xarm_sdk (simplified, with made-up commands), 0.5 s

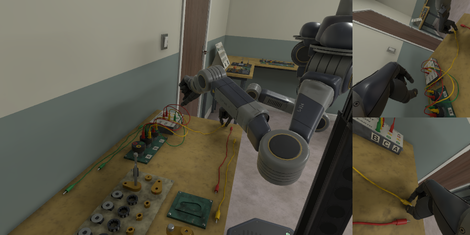R 371 -243 818, 1 -1 -100, 91 -40 2, 0, tips 14 34 124, 17 55 125, 7 44 69, -10 40 61, -21 39 55. L 504 101 1034, 57 -18 -80, -15 94 -32, 7, tips 15 -31 124, 16 -63 125, 7 -43 74, -10 -40 66, -22 -39 60. Base. Camera 268 914 1333, 28 -87 -40, -94 -33 6
right.set_servo_cartesian([371.2, -243.4, 817.7, 179.1, 0.0, 66.1])
right.set_gripper_position(4)
right.move_thumb(14.4, 34.4, 124.0)
right.move_index(16.6, 55.5, 125.1)
right.move_middle(6.5, 44.1, 68.8)
right.move_ring(-9.8, 40.0, 61.0)
right.move_little(-20.6, 39.3, 55.4)
left.set_servo_cartesian([504.4, 100.9, 1034.0, -158.4, 30.2, -159.7])
left.set_gripper_position(66)
left.move_thumb(14.8, -30.6, 124.5)
left.move_index(15.6, -62.8, 125.2)
left.move_middle(6.7, -43.3, 73.5)
left.move_ring(-10.0, -39.9, 66.1)
left.move_little(-21.7, -38.7, 59.8)
base.move(0.0, 0.0, 0.0)

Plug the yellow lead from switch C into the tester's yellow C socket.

right.set_servo_cartesian([381.2, -233.5, 891.4, 179.7, -6.1, 72.4])
right.set_gripper_position(0)
right.move_thumb(15.7, 45.3, 120.8)
right.move_index(18.0, 45.7, 121.6)
right.move_middle(6.6, 44.2, 64.0)
right.move_ring(-9.7, 41.0, 57.5)
right.move_little(-20.9, 39.9, 52.5)
left.set_servo_cartesian([512.3, 79.2, 1040.6, -158.4, 30.3, -159.8])
left.set_gripper_position(70)
left.move_thumb(14.2, -30.8, 124.5)
left.move_index(15.4, -61.8, 125.1)
left.move_middle(6.6, -43.3, 73.7)
left.move_ring(-10.1, -40.0, 66.2)
left.move_little(-21.4, -38.6, 59.8)
